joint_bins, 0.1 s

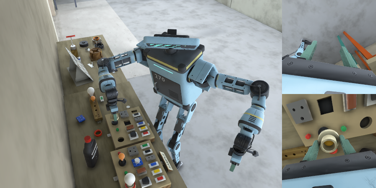R joints 98 32 -90 96 -97 86 90, 487 -140 143, 0 0 -100, 44 90 0, 60. L joints 66 106 -80 100 96 -60 97, 249 646 108, 0 1 -100, 97 24 0, 68. Torso joints 479. Base. Camera 1151 802 1258, -55 -55 -63, -70 72 -2

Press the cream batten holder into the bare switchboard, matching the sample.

126 113 128 112 127 127 126 115 128 128 128 128 128 128 128 158 128 128 128 128
